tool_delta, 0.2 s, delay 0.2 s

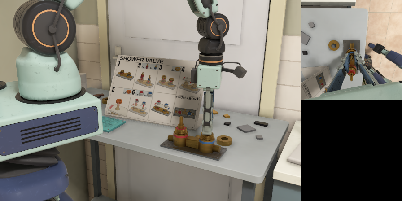R 159 368 877, 0 100 0, -26 0 -97, 18. Base. Camera 450, 0 31 95, 100 1 0

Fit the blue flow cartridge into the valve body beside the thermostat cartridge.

R498502518499498500482 B500500500
